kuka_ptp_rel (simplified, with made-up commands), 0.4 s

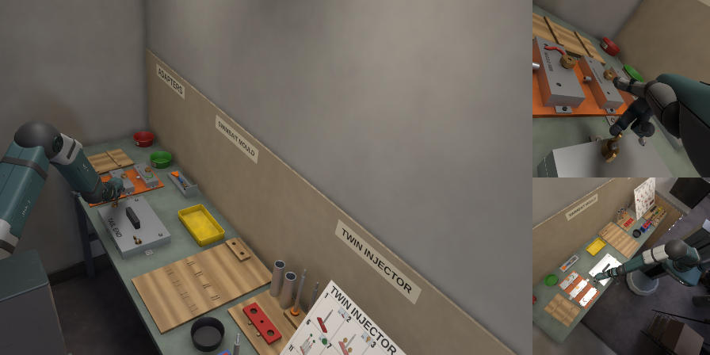R joints 44 52 100 -26 5, 550 -444 55, 25 -17 -95, 64 -71 30, 0, tips 52 87 90, 16 52 126, 6 44 75. Torso joints 628. Base. Camera -711 -75 1069, 63 -53 -57, -58 -81 12

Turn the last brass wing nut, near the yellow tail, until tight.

PTP_REL {A1 1.55, A2 -1.32, A3 3.28, A4 -1.85, A5 -0.15}
SET_thumb({thumb_x -1.0, thumb_y -1.0, thumb_z -0.5})
SET_index({index_x 1.1, index_y -3.3, index_z -1.2})
